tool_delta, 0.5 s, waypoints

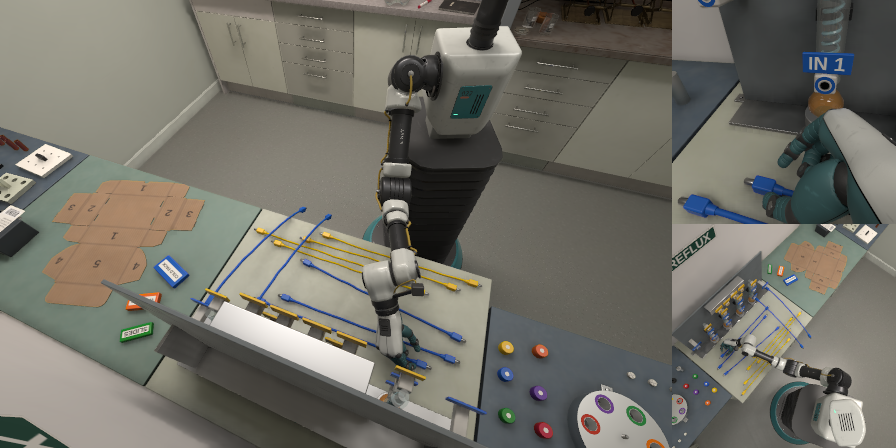R 165 815 159, 60 75 -28, -39 -3 -92, 16, tips 15 25 125, 15 68 126, 6 44 74, -10 40 66, -21 39 60. Base. Camera 1679, -3 82 57, 100 4 0

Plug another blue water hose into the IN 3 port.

R492501533499501498498t500502500i500498500m500500500r500500500l500500500 B500500500
